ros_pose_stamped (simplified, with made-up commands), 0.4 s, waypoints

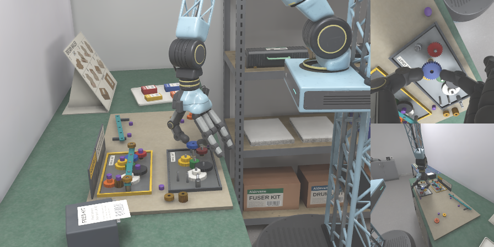R 491 262 71, -3 2 -100, -86 50 4, 30, tips 0 -29 158, 30 109 169, 0 25 160, -30 110 169. Base. Camera 407 1512 639, 8 -92 -37, -100 -7 -3
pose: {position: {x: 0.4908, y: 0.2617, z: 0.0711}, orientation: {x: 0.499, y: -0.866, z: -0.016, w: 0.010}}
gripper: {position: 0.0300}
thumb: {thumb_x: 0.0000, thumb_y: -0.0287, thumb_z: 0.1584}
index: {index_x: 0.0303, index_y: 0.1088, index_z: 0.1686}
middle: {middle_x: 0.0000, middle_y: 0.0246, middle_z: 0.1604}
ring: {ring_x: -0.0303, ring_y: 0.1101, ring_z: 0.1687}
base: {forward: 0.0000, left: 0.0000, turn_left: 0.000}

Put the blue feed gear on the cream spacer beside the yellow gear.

pose: {position: {x: 0.4921, y: 0.2616, z: 0.0627}, orientation: {x: 0.502, y: -0.865, z: -0.016, w: 0.009}}
gripper: {position: 0.0152}
thumb: {thumb_x: 0.0000, thumb_y: -0.0271, thumb_z: 0.1576}
index: {index_x: 0.0303, index_y: 0.1089, index_z: 0.1685}
middle: {middle_x: 0.0000, middle_y: 0.0203, middle_z: 0.1587}
ring: {ring_x: -0.0303, ring_y: 0.1157, ring_z: 0.1639}
base: {forward: 0.0001, left: 0.0000, turn_left: 0.000}
